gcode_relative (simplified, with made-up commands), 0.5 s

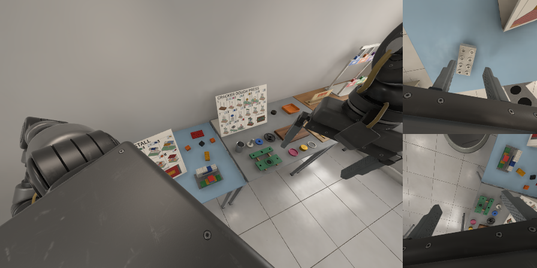R 382 -50 551, 0 0 -100, 0 100 0, 110. L -140 491 55, 0 0 -100, 59 -80 0, 51. Base. Camera 110 49 806, 50 40 -77, 62 -78 0

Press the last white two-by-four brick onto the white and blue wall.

T2 G91 G1 X-8.1 Y3.6 Z-0.5 A-0.3 B-0.2 C1.2 S50.5
